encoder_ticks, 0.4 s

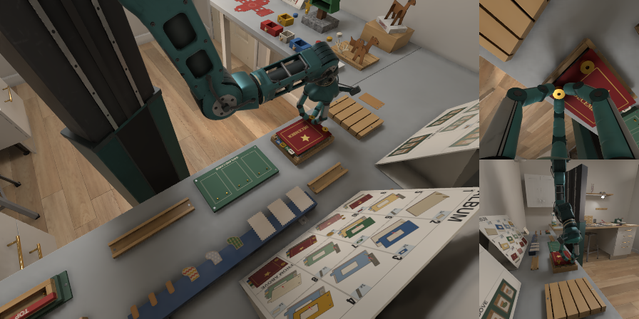R joints -54 11 85 16 -60 155, 311 363 57, 0 -1 -100, -25 -97 1, 18, tips 0 -17 152, 15 9 152, -15 8 152. Torso joints 836. Base. Camera 367 -233 607, -28 50 -82, 88 47 -1
1432,2177,3021,2225,1364,3815,18,0,-17,152,15,9,152,-15,8,152,836,0,0,2048

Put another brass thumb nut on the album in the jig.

1498,2278,2871,2494,1077,3189,22,0,-19,152,16,10,152,-17,9,152,836,0,0,2048
